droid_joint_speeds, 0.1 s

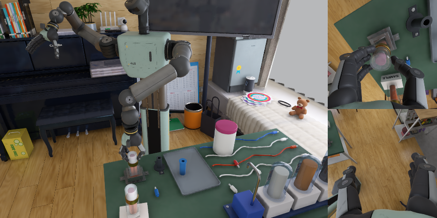R joints 69 123 -21 131 -78 24 -167, 359 -492 544, 68 -6 -73, 18 -95 24, 126, tips 0 -75 145, 23 74 147, 0 74 147, -23 74 147. L joints 94 13 -114 66 -69 15 57, 625 99 135, -2 -3 -100, -4 100 -3, 44, tips 0 28 144, 23 -24 146, 0 -34 147, -23 -21 145. Torso joints 920. Base. Camera 1361 438 838, -85 -21 -48, -23 97 -1

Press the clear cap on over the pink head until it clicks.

[0.01, 0.00, 0.00, 0.00, 0.00, 0.00, 0.00, 0.00, 0.000, 0.000, 0.000, 0.000, 0.000, 0.000, 0.000, 0.000, 0.000, 0.000, 0.000, 0.000, 0.05, 0.01, 0.02, 0.03, -0.05, 0.02, 0.01, 0.63, 0.000, 0.027, 0.004, 0.000, -0.040, 0.000, 0.000, -0.022, 0.000, 0.000, -0.037, 0.005, 0.001, 0.000, 0.000, 0.00]
